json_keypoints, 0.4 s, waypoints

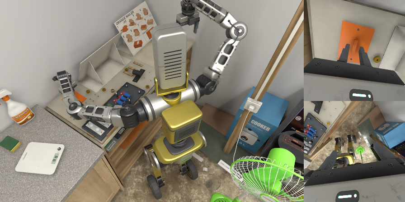R 316 -250 438, 0 0 -100, 0 -100 0, 110. L 566 490 66, 18 9 -98, 46 -89 0, 30. Base. Camera -504 320 1088, 58 -23 -78, -43 -90 -6
{"right": {"points": [316.3, -250.0, 558.2, 316.4, -185.0, 438.3, 316.3, -315.0, 438.2]}, "left": {"points": [543.9, 478.9, 183.7, 577.6, 467.9, 66.4, 554.6, 511.8, 66.2]}, "base": [0.0, 0.0, 0.000]}

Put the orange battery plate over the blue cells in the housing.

{"right": {"points": [316.7, -249.9, 558.0, 316.7, -184.9, 438.1, 316.6, -314.9, 438.0]}, "left": {"points": [544.7, 477.0, 174.2, 577.4, 467.8, 56.8, 556.3, 508.2, 56.6]}}
